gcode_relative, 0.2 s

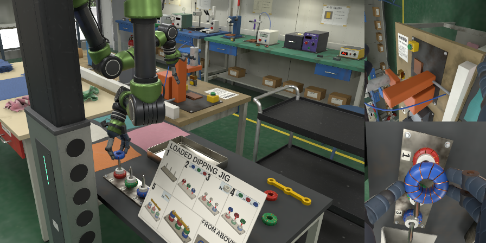R 133 44 125, 0 -1 -100, 95 31 0, 47, tips 0 -33 145, 12 32 146, -12 32 147. L 656 201 358, 74 0 -67, -67 -1 -74, 126, tips 0 75 145, 12 -74 147, -12 -74 147. Base. Camera -507 -1023 814, 63 67 -41, 73 -68 2

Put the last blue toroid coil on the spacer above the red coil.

T1 G91 G1 X-0.1 Y-0.3 Z-1.4 A0.0 B0.0 C0.0 S32.7
